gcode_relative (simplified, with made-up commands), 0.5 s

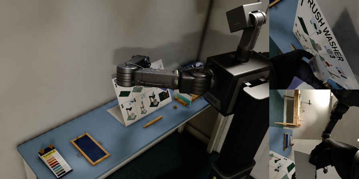R 406 87 279, 47 75 -46, -61 65 45, 0, tips 13 33 104, 19 45 105, 5 43 105, -9 36 47, -19 35 42. L 526 160 257, 42 -81 -42, 16 -39 91, 81, tips 13 11 103, 20 -89 104, 5 -90 105, -8 -34 56, -18 -32 50. Base. Camera -639 964 1157, 69 -43 -58, -48 -88 8

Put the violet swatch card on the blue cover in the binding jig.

T1 G91 G1 X0.0 Y0.0 Z0.0 A0.0 B0.0 C0.0 S0.1
T2 G91 G1 X0.0 Y0.0 Z0.0 A0.0 B0.0 C0.0 S60.7
T2 M100 (thumb) 0.3 -12.2 2.0
T2 M100 (index) 0.4 10.3 1.5
T2 M100 (middle) -0.1 9.2 0.0
T2 M100 (ring) 0.1 0.0 -1.2
T2 M100 (little) 0.4 -0.5 -0.9
